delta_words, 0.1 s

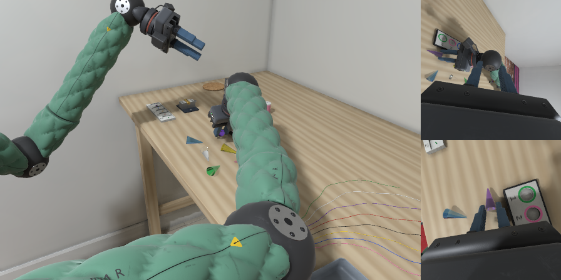R 32 457 875, -22 84 50, 92 0 40, 23. L -34 200 841, 86 47 -21, 24 -73 -64, 37. Camera 482, 0 49 87, 100 0 0

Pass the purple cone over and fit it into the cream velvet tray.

R right 6 up 32 near 18 tipaway 7 cw 2 tipleft 2 close 23 L right 18 down 16 near 21 tipnear 3 cw 2 tipleft 2
